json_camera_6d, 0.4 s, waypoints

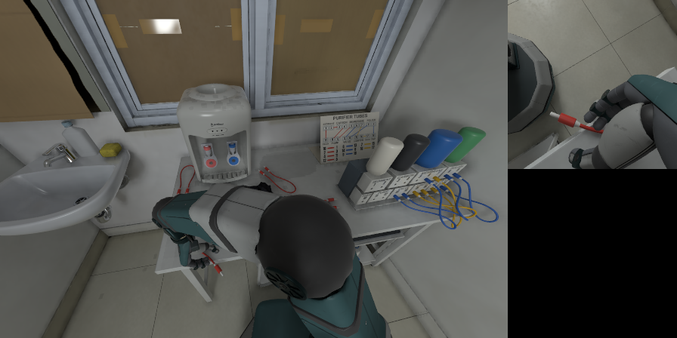R -143 288 560, 64 42 64, -63 76 14, 37, tips 15 23 124, 21 75 126, 4 75 125. Base. Camera 1397, 0 -75 -66
{"arm": {"position": [-0.143, 0.288, 0.560], "rotation": [0.429, 0.497, -0.754, -0.634, 0.760, 0.140], "gripper": 0.037, "thumb": [0.015, 0.023, 0.124], "index": [0.021, 0.075, 0.126], "middle": [0.004, 0.075, 0.125]}, "base": [0.000, 0.000, 0.000]}

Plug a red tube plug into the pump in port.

{"arm": {"position": [-0.144, 0.313, 0.554], "rotation": [0.436, 0.496, -0.751, -0.630, 0.764, 0.138], "gripper": 0.027, "thumb": [0.015, 0.027, 0.124], "index": [0.021, 0.067, 0.125], "middle": [0.004, 0.068, 0.125]}, "base": [0.000, 0.000, 0.000]}
